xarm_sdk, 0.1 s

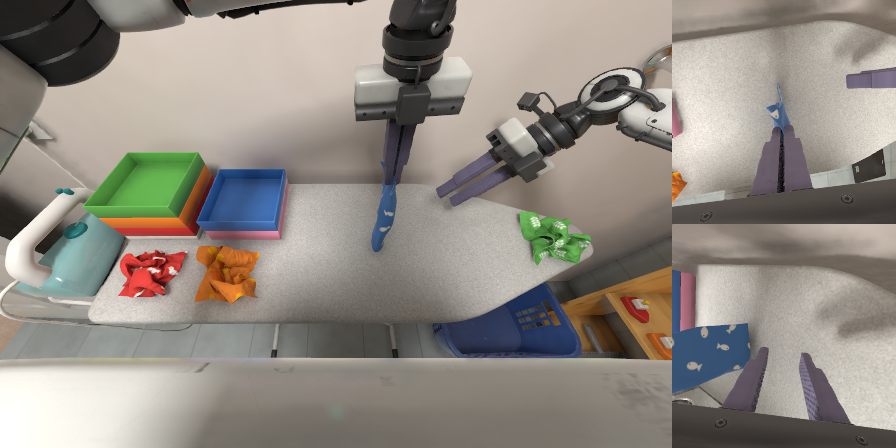R 484 -256 969, 0 58 -82, 0 -82 -58, 41. L 438 -98 1072, 1 -7 -100, 0 -100 7, 3. Base. Head 0 55. Camera 142 0 1345, 57 0 -82, 0 -100 0
right.set_servo_cartesian([484.4, -256.0, 969.4, -144.8, 0.0, 0.2])
right.set_gripper_position(272)
left.set_servo_cartesian([438.0, -98.3, 1072.1, 175.7, -0.3, 0.0])
left.set_gripper_position(18)
base.move(0.0, 0.0, 0.0)
head.move(0.1, 54.9)

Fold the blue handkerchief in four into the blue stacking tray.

right.set_servo_cartesian([484.3, -244.9, 966.6, -144.8, 0.0, 0.3])
left.set_servo_cartesian([439.6, -82.2, 1055.9, 172.6, 0.1, 0.0])
left.set_gripper_position(1)
base.move(0.2, 0.0, 0.0)
head.move(0.0, 54.9)
